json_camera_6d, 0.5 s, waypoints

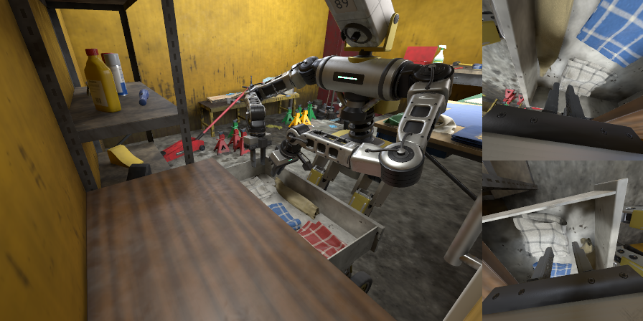R 73 11 967, 5 94 33, 84 -21 50, 37. L 135 46 890, -23 62 75, -84 26 -48, 14. Base. Camera 1269, -2 -89 -46
{"right": {"position": [0.073, 0.011, 0.967], "rotation": [-0.540, -0.250, 0.804, 0.840, -0.215, 0.498], "gripper": 0.037}, "left": {"position": [0.135, 0.046, 0.890], "rotation": [0.493, 0.739, -0.459, -0.839, 0.264, -0.477], "gripper": 0.014}, "base": [0.000, 0.000, 0.000]}

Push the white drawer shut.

{"right": {"position": [0.063, -0.059, 0.968], "rotation": [-0.548, -0.298, 0.782, 0.834, -0.127, 0.537], "gripper": 0.052}, "left": {"position": [0.184, 0.029, 0.857], "rotation": [0.512, 0.662, -0.547, -0.843, 0.265, -0.469], "gripper": 0.007}, "base": [0.001, 0.000, 0.000]}
